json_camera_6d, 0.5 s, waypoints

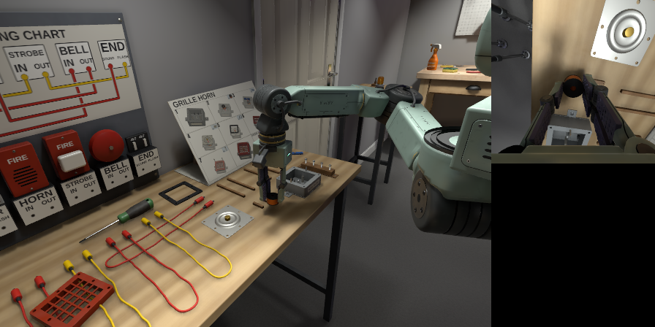R 73 79 717, 5 90 44, -86 -18 47, 32. Base. Camera 449, -6 -90 -44
{"arm": {"position": [0.073, 0.079, 0.717], "rotation": [-0.501, 0.402, -0.766, -0.864, -0.177, 0.472], "gripper": 0.032}, "base": [0.000, 0.000, 0.000]}

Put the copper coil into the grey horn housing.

{"arm": {"position": [0.118, 0.010, 0.757], "rotation": [-0.596, 0.382, -0.706, -0.801, -0.217, 0.558], "gripper": 0.000}, "base": [0.000, 0.000, 0.000]}
